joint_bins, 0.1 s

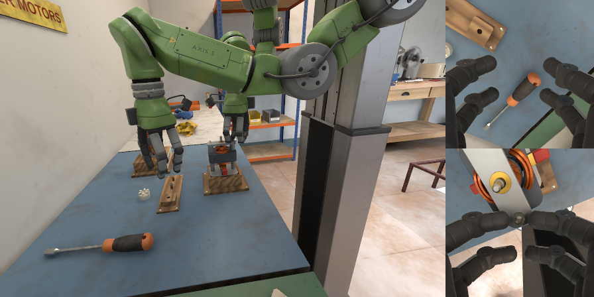R joints -59 -44 58 98 122 145 -66, 214 20 961, 0 0 -100, -39 -92 0, 15, tips 19 -16 130, 18 15 130, -18 12 129, -18 -11 130. L joints -4 -34 70 75 57 -144 4, 411 175 981, 0 0 -100, -54 84 0, 45, tips 18 30 146, 18 -31 147, -18 -30 146, -18 30 147. Torso joints 826. Base. Camera 311 593 1174, -8 -93 -37, -99 11 -6

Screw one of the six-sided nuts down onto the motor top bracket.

130 120 136 125 134 121 86 32 128 128 128 128 128 128 128 128 128 128 127 128 128 128 128 128 128 128 128 90 128 128 128 128 128 128 128 128 128 128 128 128 128 128 128 128
